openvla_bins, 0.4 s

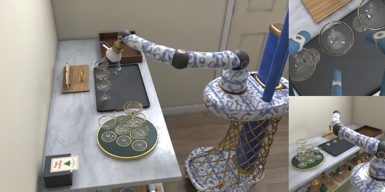R -218 -168 1836, -46 56 69, 75 -17 64, 97, tips 0 -56 147, 49 28 147, -49 28 147. Camera 1135, 1 -80 -60

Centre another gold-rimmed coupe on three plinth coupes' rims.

120 152 149 128 128 128 174 128 128 128 128 128 128 128 128 128
